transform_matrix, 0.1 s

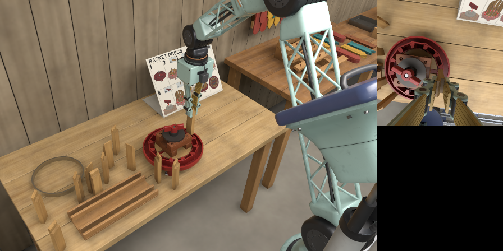R 750 -112 219, 0 0 -100, 0 -100 0, 15. Base. Camera -66 687 1096, 55 -53 -64, -66 -75 6
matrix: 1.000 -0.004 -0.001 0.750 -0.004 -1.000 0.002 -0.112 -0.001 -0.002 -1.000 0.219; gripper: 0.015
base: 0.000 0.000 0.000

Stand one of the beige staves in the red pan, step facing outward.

matrix: 1.000 -0.004 0.000 0.749 -0.004 -1.000 0.002 -0.112 0.000 -0.002 -1.000 0.210; gripper: 0.000
